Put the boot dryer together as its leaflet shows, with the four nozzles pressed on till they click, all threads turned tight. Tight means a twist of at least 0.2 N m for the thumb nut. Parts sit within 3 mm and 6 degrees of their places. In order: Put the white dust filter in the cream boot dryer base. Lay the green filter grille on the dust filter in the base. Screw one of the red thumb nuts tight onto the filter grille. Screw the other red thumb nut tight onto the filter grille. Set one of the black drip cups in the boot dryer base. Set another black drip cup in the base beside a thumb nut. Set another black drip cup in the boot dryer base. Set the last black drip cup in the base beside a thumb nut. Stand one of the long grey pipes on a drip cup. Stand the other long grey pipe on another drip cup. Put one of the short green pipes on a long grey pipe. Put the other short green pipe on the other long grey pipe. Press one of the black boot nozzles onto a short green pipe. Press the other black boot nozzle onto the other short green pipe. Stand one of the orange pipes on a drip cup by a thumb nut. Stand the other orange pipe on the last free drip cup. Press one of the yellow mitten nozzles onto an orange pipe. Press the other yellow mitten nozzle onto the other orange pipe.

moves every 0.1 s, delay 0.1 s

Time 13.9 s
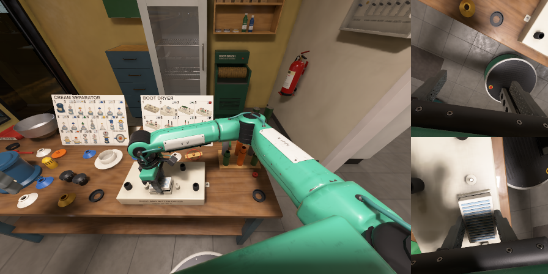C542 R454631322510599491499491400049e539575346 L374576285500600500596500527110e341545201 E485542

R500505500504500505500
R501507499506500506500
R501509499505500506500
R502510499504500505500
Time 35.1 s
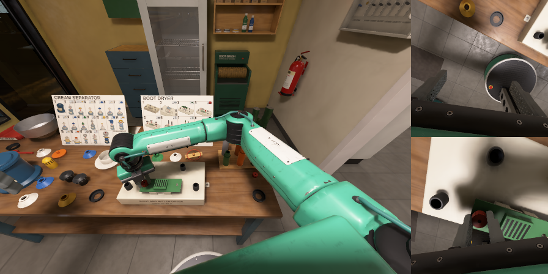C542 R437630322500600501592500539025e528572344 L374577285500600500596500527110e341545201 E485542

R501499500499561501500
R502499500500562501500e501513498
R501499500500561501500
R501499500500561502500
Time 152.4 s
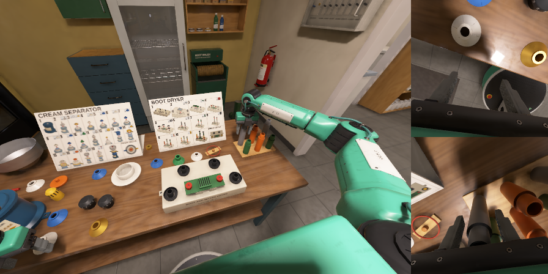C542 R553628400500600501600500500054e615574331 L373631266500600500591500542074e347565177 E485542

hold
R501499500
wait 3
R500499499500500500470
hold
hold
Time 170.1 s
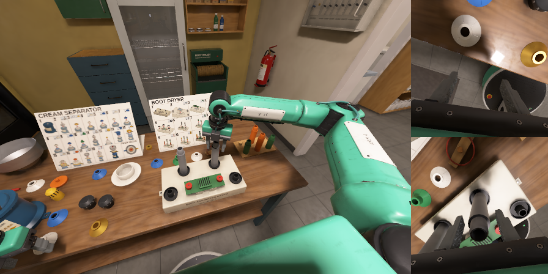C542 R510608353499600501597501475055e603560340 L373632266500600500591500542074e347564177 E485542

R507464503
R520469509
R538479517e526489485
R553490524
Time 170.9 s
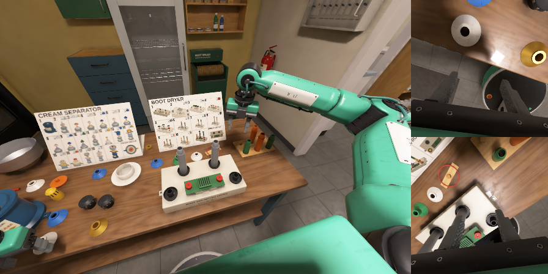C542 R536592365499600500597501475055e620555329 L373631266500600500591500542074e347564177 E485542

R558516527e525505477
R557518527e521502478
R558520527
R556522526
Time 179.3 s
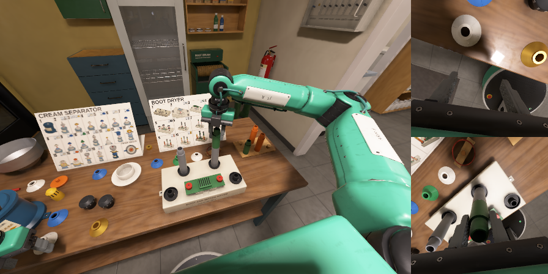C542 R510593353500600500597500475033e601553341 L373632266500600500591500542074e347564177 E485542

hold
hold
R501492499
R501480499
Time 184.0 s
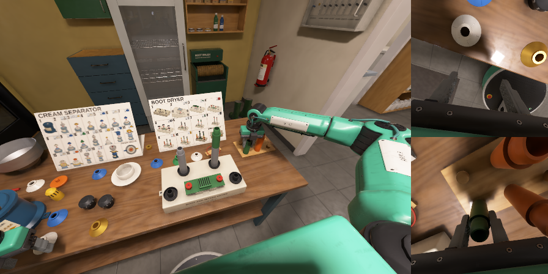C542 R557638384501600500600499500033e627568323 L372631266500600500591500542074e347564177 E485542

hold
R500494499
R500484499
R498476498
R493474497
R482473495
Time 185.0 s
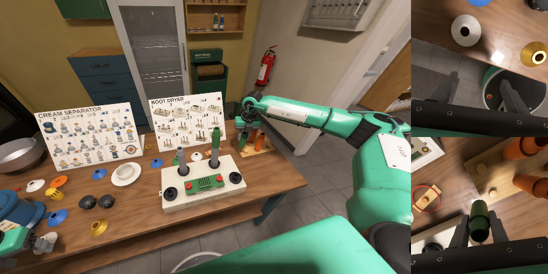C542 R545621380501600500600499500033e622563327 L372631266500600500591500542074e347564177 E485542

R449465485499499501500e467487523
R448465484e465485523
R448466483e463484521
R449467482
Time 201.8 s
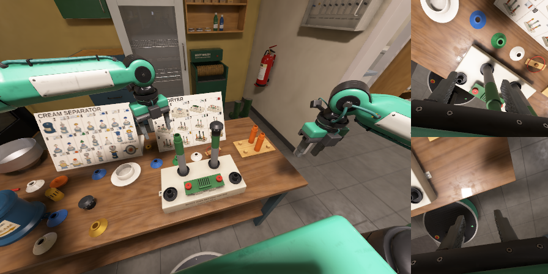C542 R589594331500600500600500510051e656557270 L452584348501600499577500564076e380525291 E485542

L442525481500503501500
L442527480500503501500e462517465
L444528479500503500500e465516463
L445528477500503500500
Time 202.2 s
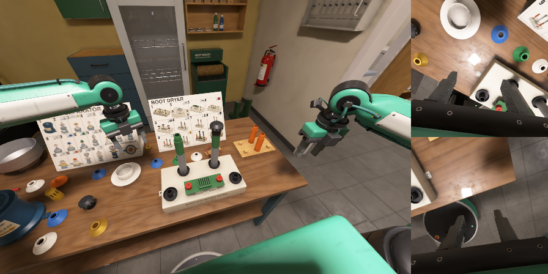C542 R589594331500600500600500510051e657557270 L428595340501600500580500560076e363532277 E485542

L447530476500503500500
L447532476500503500500
L449534475500503500500e477519460
L451535473500503501500
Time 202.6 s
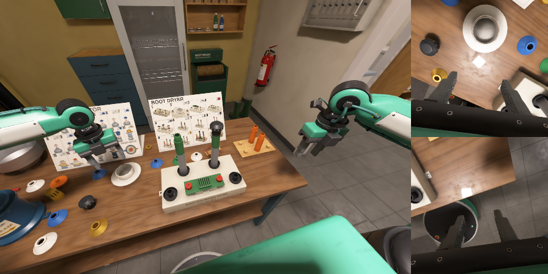C542 R589594331500600500600500510051e657557270 L406608331501600500582499557076e350541260 E485542

L453537471500503501500
L456538471500503500500
L460538471500503500500
L464537472500503500500
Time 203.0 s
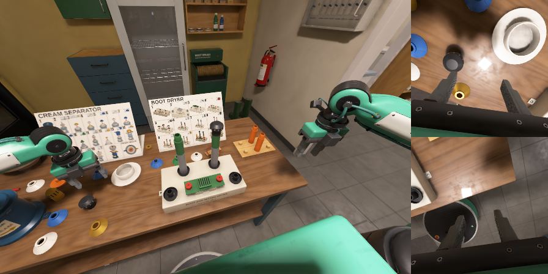C542 R589594331500600500600500510051e657557270 L387624320501600500585499553076e342549242 E485542

L472530477e495509475
L481522483500501500500
L490512490
L496505495500501501500
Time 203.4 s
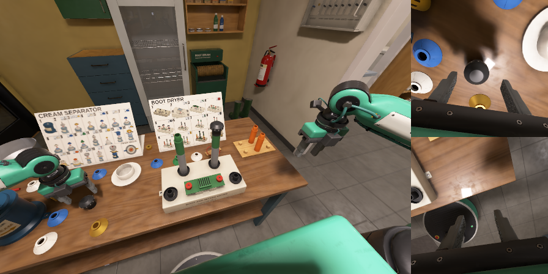C542 R589594331500600500600500510051e657557270 L377636311501600499586499551076e339554230 E485542

hold
hold
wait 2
L501499500
hold
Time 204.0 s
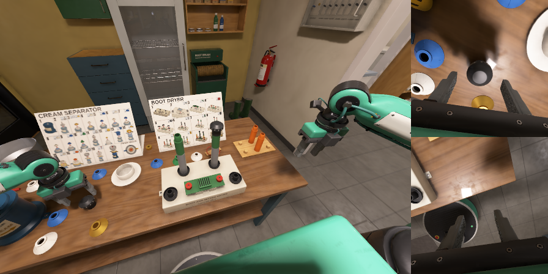C542 R589594331500600500600500510051e657557270 L376636311500600500587500550076e339555229 E485542

hold
hold
L501511498
L501523498501499500500
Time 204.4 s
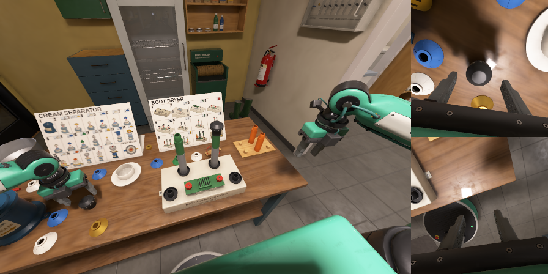C542 R589594331500600500600500510051e657557270 L376636311500600500587500550076e339555230 E485542

L500527498
L500521499
L500512499
hold
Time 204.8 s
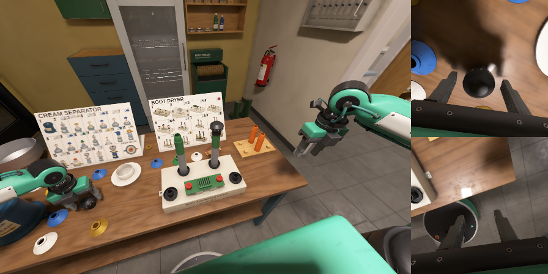C542 R589594331500600500600500510051e657557270 L377646311500600500586500551076e339557231 E485542

hold
L500499499
L500499499500500500464
hold
hold
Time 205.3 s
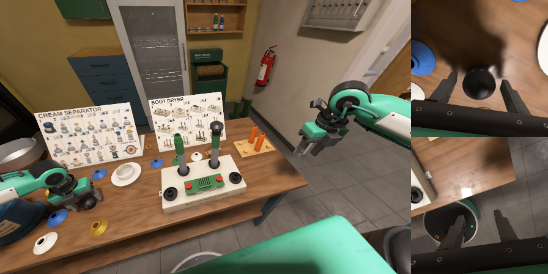C542 R589594331500600500600500510051e657557270 L377647310500600500586500551064e339558232 E485542

hold
L501497500
L505488501
L510476503
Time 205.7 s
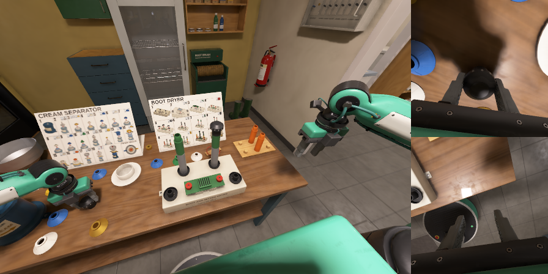C542 R589594331500600500600500510051e657557270 L377646311500600500586500551050e339558232 E485542

L521464506e502488509
L531455509e504483518
L538451512e505482523
L540450513e508480528
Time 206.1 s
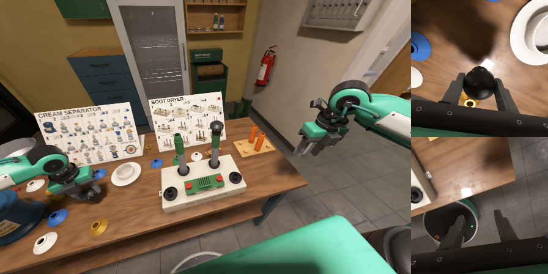C542 R589594331500600500600500510051e657558270 L387631314500600501586500551050e340554235 E485542

L541451513
L542451513
L544452514
L545453515
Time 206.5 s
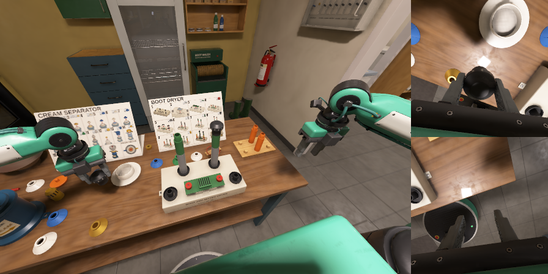C542 R589593331500600500600500510051e657557270 L404610320500600500586500551050e344545247 E485542

L546454515e522472538
L547455515e525472538
L548457515e529472538
L549459515e532474537
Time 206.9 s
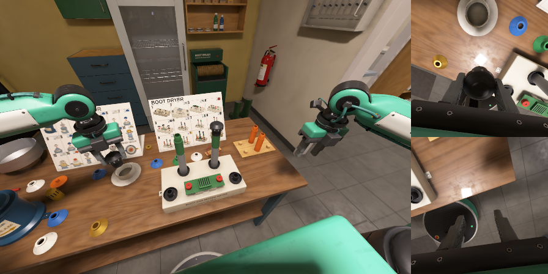C542 R589594331500600500600500510051e657557270 L423591326500600500586500551050e352534262 E485542

L550461516e535474536
L552463517e539476536
L554467517e543478536
L555472518e546481535
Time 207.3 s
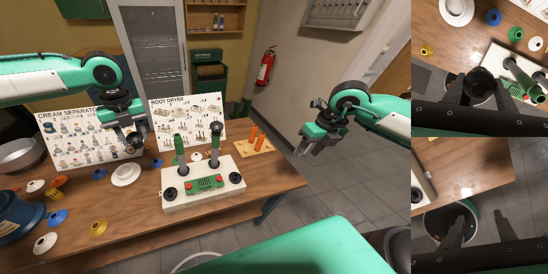C542 R589594331500600500600500510051e656557270 L445576333500600500586500551050e366523277 E485542

L556482518e547486534
L553491517e546492531
L542500513e537497524
L529505509
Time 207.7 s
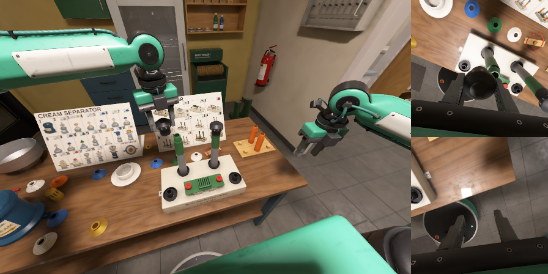C542 R589594331500600500600500510051e656557270 L467569341500600499586500551050e386516291 E485542

L514505504
L504502500
hold
hold
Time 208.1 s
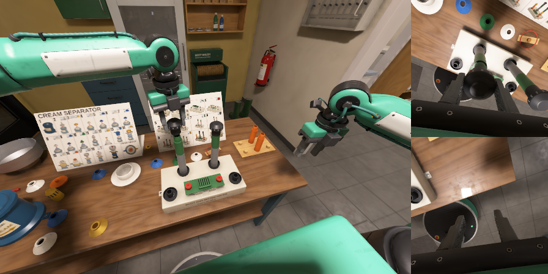C542 R588594331500600500600500510051e656557270 L473571343500600500586500551050e392516295 E485542

hold
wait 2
L498499498
hold
hold
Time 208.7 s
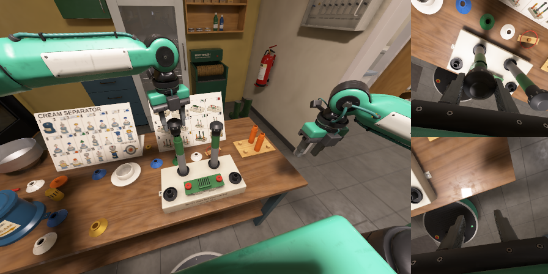C542 R589594331500600500600500510051e656557270 L473571343500600500586500551050e392517295 E485542

hold
L501503499
L502507500
L501509500
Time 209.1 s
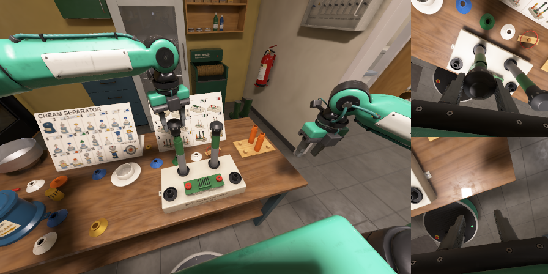C542 R589594331500600500600500510051e656557270 L473572343500600500586500551050e392517296 E485542

L500509499
L499511498
L499513498
L499513499
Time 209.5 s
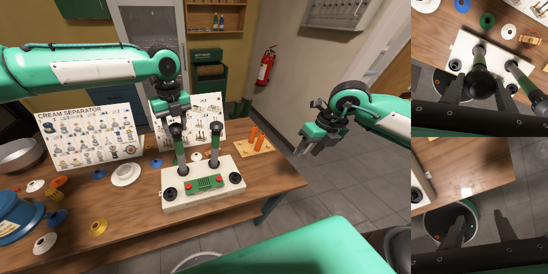C542 R589594331500600500600500510051e656557270 L474577343500600500586500551050e392519297 E485542

L499512499
L499513499
L499512499
L499513499
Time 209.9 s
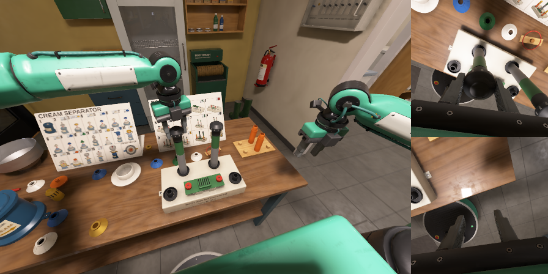C542 R588594331500600500600500510051e656557271 L474580343501600500586499551050e392521298 E485542

hold
L499505499
L499501499
L499500499
hold
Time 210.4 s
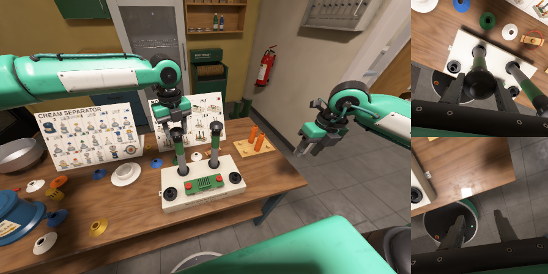C542 R588594331500600500600500510051e656557270 L474581343501600500586500551050e392522298 E485542

hold
R500499498500500500504 L500500498501500500518
Le502497500
hold
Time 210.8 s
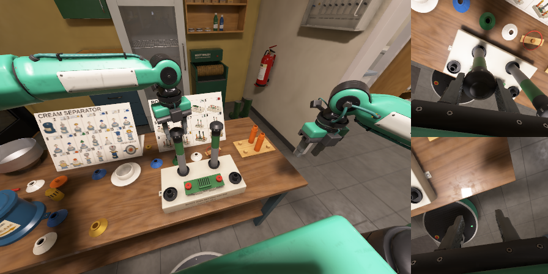C542 R589594331500600500600500510055e656557270 L474581343500600500586499551062e392522298 E485542

R499499499
R498500501 L499497498
R495505515500501500500 L499485498
R492510531500502500500 L497474498
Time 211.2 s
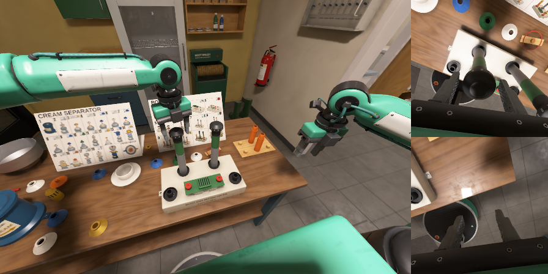C542 R588594332500600500600500510055e656557270 L474581343500600500586499551068e392521297 E485542

R489515544500502500500 L490471493
R487517551501502500500 L479477485
R486518553501503500500 L465485475500501500500e469494476
R486518553501503500500 L453494467e458499468
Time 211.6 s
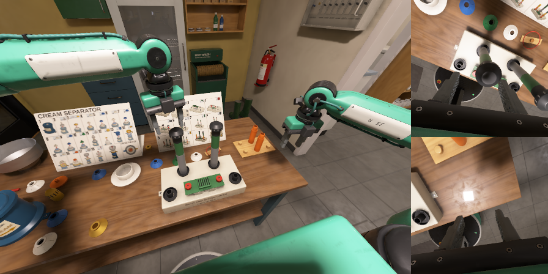C542 R584601351500600499600500507055e652557285 L468570339501600501586499551068e388517293 E485542

R487518553501503500500 L448501463499501500500e454505464
R487518553 L448504462499502500500
R488517551501502500500 L448506462
R489515547501502499500e476503535 L449508463
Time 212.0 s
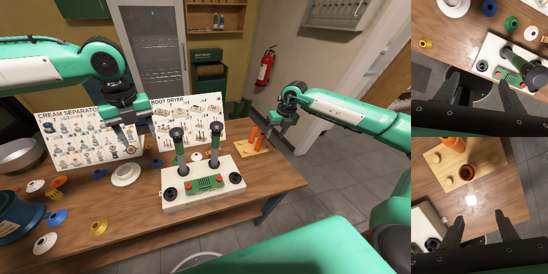C542 R579609373499600499600501503055e643559303 L448571324501600501587499548068e370518278 E485542

R491512537501502499500 L448509462500501501500
R493507527 L448510462e463519448
R496504514501501500500 L449511462499502500500e466521445
L449512463e469526443
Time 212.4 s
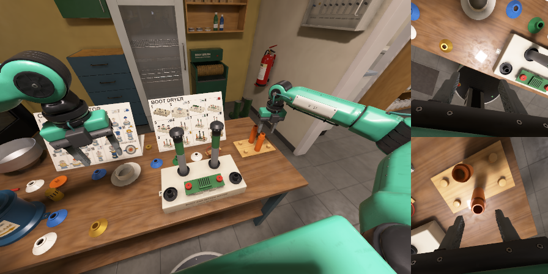C542 R575614387500600499600500501055e635560314 L427575309500600501588499547068e353525257 E485542

L449513463e474528441
R500498499501500500500 L449514463500501501500e478530437
L449515464500502500500e484532436
R500499499 L449516464
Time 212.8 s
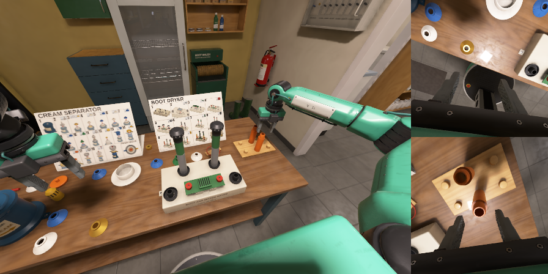C542 R575614388500600500600500500055e634560315 L406580295500600501589499545068e342537232 E485542

L450517465499501501500
L451519465499501501500
L454519467500501501500
L458518470500501500500
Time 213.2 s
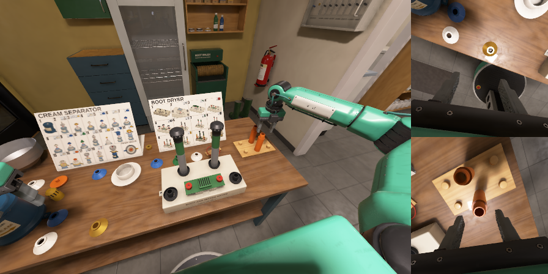C542 R575615388500600500600500500055e634560316 L385588281501600501590499544068e339551204 E485542

L466515475
L475512482500501501500
L487506491
hold
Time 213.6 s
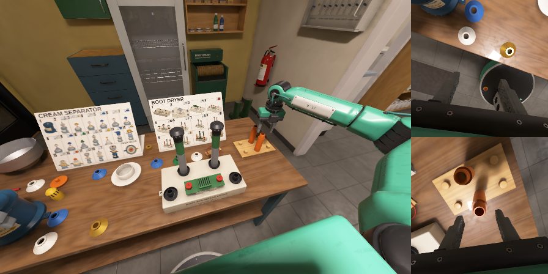C542 R575614388500600500600500500055e634560316 L372594272500600501590499543068e343561186 E485542

hold
hold
hold
hold
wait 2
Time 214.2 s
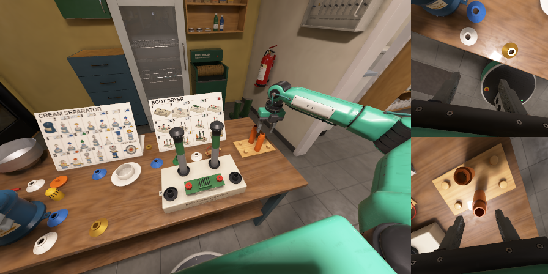C542 R575615388500600500600500500055e634560316 L372594271500600501590500543068e343561185 E485542

L501499499
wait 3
R500513500
R500527501
R500535500
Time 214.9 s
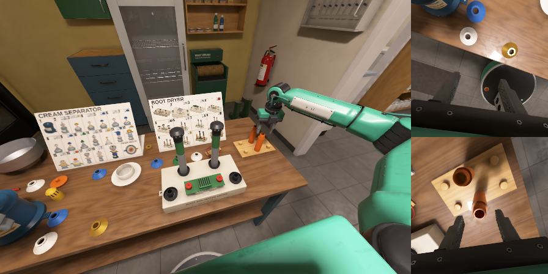C542 R575618389500600500600500500055e634561316 L372594271500600501590500543068e343561185 E485542

R501533500
R501527499
R500519499
R500509499
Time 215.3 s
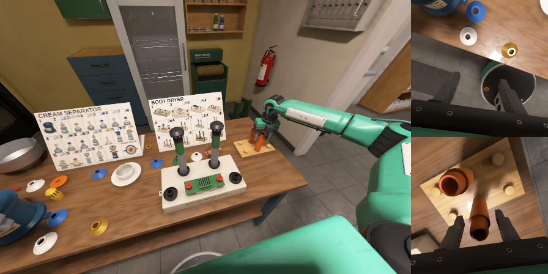C542 R575631389500600500600500500055e633565316 L372594271500600501590500543068e343561185 E485542

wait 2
R500499499
hold
R500499499500500500470
hold
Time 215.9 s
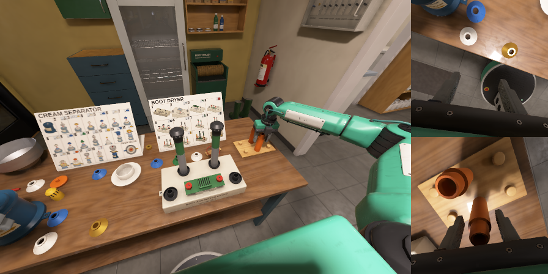C542 R575633389500600500600500500055e633566316 L372594271500600501590500543068e343561185 E485542

hold
hold
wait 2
R501494499
R501484499
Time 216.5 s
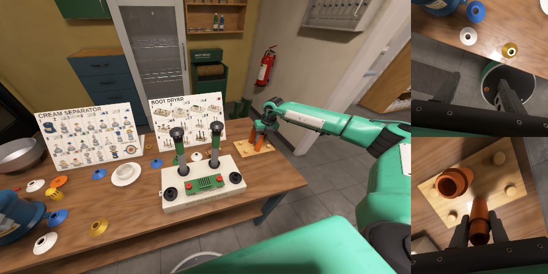C542 R575632389500600500600500500033e633566316 L372594271500600501590500543068e343561185 E485542

R499475498
R497472495
R490472486
R479470473
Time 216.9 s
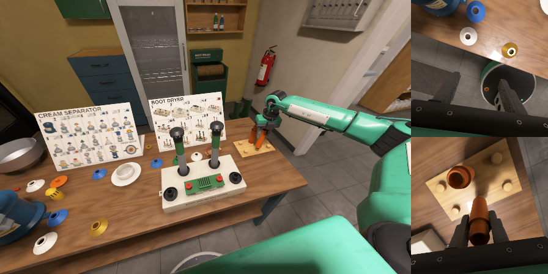C542 R575623387500600500600500500033e634564316 L372594271500600501590500543068e343561185 E485542

R470472460e504491496
R465476453e501491499 L500500499
R463480450
R461485449499499500500
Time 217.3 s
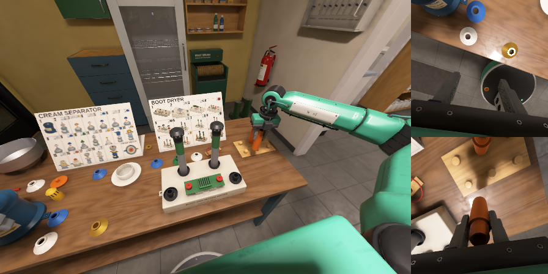C542 R562612371500600501600500500033e636560314 L372594271500600501590500543068e343561185 E485542

R460488448
R460491447
R462495448
R463500451e484497518
